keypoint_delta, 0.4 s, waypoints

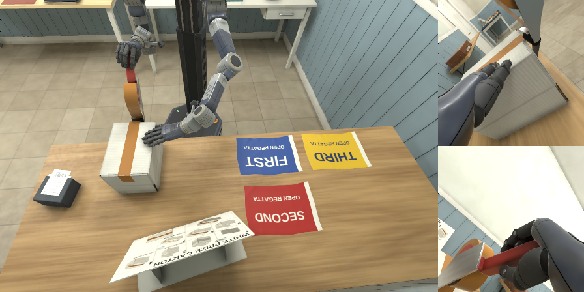R -360 585 768, -14 48 -87, 5 -87 -49, 17, tips 14 27 124, 26 56 125, 4 61 125, -11 55 121, -28 58 109. L -199 790 530, -25 97 -3, 96 25 9, 30, tips 55 -104 75, 27 -143 97, 5 -153 102, -18 -145 97, -40 -124 84. Base. Camera 1745, 3 84 54, 100 -3 0

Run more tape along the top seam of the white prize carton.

R500500489500484492498510507t506539482i493482491m500491496r500499500l500500500 L497508500496497502524507505t499500500i500501501m502516515r500500500l500499499 B500500500
